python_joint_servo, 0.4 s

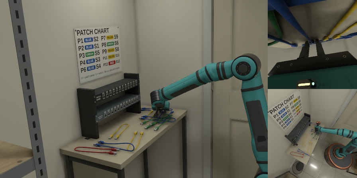R joints -3 9 109 -60 59 102, 770 -131 16, 30 -72 -62, 93 38 0, 23. Camera -175 1374 599, 60 -76 -23, -79 -61 -6
arm.servo_j([-0.048, 0.149, 1.901, -1.043, 1.022, 1.783])
arm.gripper.move(0.023)

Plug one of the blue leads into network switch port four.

arm.gripper.move(0.000)
